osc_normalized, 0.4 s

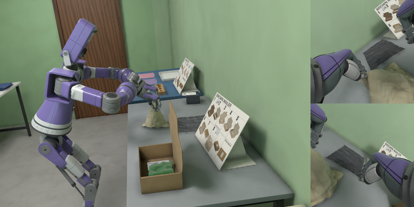R 577 -60 159, 17 -1 -99, 98 -4 17, 0, tips 14 42 124, 22 50 125, 4 50 125, -13 51 122. L 584 121 158, 17 -1 -98, -98 5 -17, 0, tips 16 -38 125, 21 -51 126, 6 -48 126, -12 -47 122. Base. Camera 492 -1744 779, 5 94 -33, 99 -8 -9

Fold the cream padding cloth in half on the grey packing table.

[0.000, 0.000, 0.000, 0.000, 0.000, 0.000, 1.00, -0.011, -0.015, -0.007, 0.000, 0.000, 0.000, 0.000, -0.007, 0.000, 0.000, 0.000, 0.000, 0.001, 0.000, 0.002, 0.000, 0.000, 0.000, 1.00, 0.000, 0.000, 0.000, 0.000, 0.000, 0.000, 0.000, 0.000, 0.000, 0.000, 0.000, 0.000, 0.000, 0.000, 0.000]
